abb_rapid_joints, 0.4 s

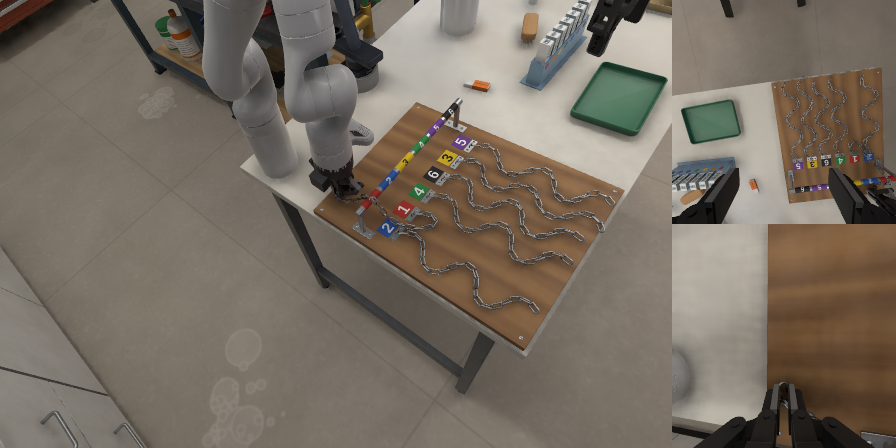R joints 17 28 19 142 -31 25 -51, 254 -298 777, -19 7 -98, 97 15 -18, 7. L joints 22 38 -21 50 12 94 142, 542 41 1064, 0 0 -100, 0 -100 0, 85. Camera 723 -562 1470, -49 24 -84, 65 74 -17
T_ROB_R: MoveAbsJ [16.7,28.5,19.1,142.2,-31.0,25.3,-51.1], vmax, fine, tool0;
T_ROB_R: g_MoveTo 7.1;
T_ROB_L: MoveAbsJ [22.2,37.6,-20.5,50.3,12.4,93.8,142.1], vmax, fine, tool0;
T_ROB_L: g_MoveTo 85.4;

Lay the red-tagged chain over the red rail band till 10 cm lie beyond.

T_ROB_R: g_MoveTo 27.2;
